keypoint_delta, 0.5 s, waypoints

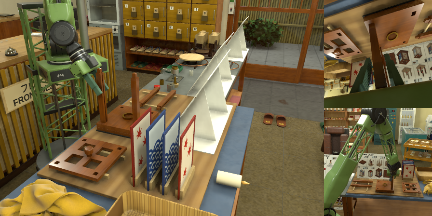R -213 393 949, 54 81 -21, 37 0 93, 34. Base. Camera 566, 0 43 90, 100 -1 0

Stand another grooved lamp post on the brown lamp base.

R459461530504498505500498495 B500500500
